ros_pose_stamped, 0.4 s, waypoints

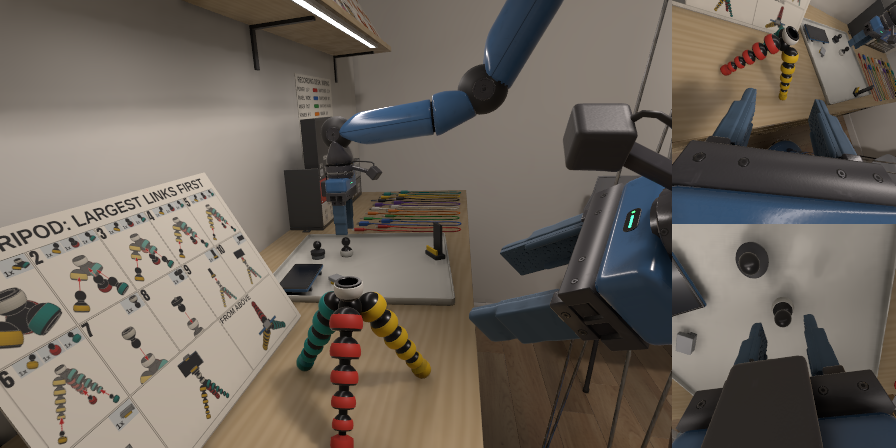R 539 -366 897, -1 0 -100, -34 -94 0, 44. L 449 304 1024, 44 -75 -50, -62 -65 43, 60. Base. Camera 589 592 1167, -3 -96 -26, -100 5 -8
right_pose: {position: {x: 0.5394, y: -0.3664, z: 0.8974}, orientation: {x: 0.985, y: -0.174, z: -0.003, w: 0.001}}
right_gripper: {position: 0.0439}
left_pose: {position: {x: 0.4494, y: 0.3037, z: 1.0244}, orientation: {x: 0.837, y: -0.222, z: 0.354, w: 0.354}}
left_gripper: {position: 0.0597}
base: {forward: 0.0000, left: 0.0000, turn_left: 0.000}

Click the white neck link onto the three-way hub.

right_pose: {position: {x: 0.5398, y: -0.3656, z: 0.8645}, orientation: {x: 0.985, y: -0.174, z: 0.003, w: 0.002}}
left_pose: {position: {x: 0.4495, y: 0.3036, z: 1.0244}, orientation: {x: 0.837, y: -0.222, z: 0.354, w: 0.354}}
base: {forward: 0.0000, left: 0.0001, turn_left: 0.000}
